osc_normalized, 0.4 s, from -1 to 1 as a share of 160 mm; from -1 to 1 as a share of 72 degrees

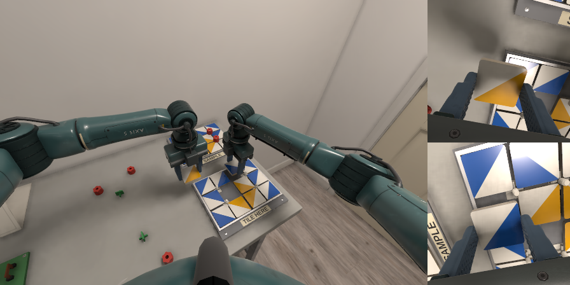R 545 -77 68, 0 1 -100, -87 -49 -1, 55. L 475 75 114, 0 0 -100, 48 -88 0, 55. Base. Head 0 42. Camera 113 0 571, 74 0 -67, 0 -100 0

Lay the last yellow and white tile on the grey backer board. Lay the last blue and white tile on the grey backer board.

[0.005, -0.011, -0.072, 0.000, 0.000, 0.000, 0.18, 0.000, 0.000, 0.000, 0.000, 0.000, 0.000, 0.18, 0.000, 0.000, 0.000, 0.000, 0.000]
